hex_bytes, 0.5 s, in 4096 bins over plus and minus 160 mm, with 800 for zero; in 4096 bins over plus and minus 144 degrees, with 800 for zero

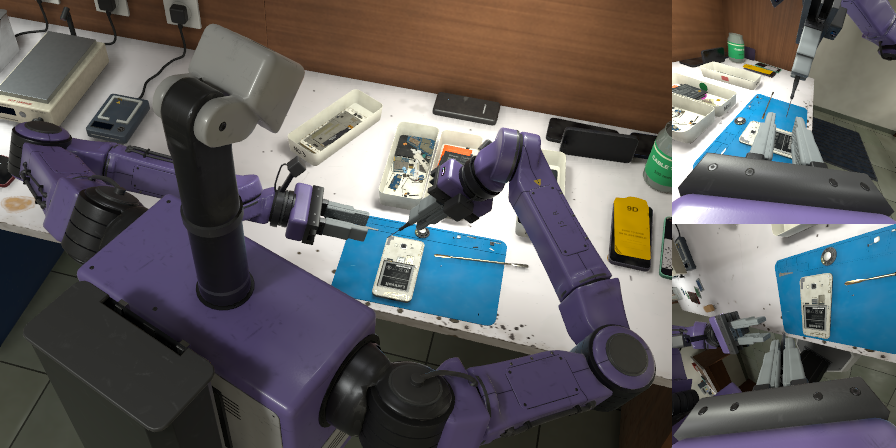R 137 997 896, -60 79 13, 78 62 -14, 7. L 40 1044 919, 97 23 -10, -9 -4 -100, 26. Base. Camera 1165, 0 75 66, 100 0 0

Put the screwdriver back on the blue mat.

8147D781C80F7F7801FFF80B8007DA7E5811818BA7800800800
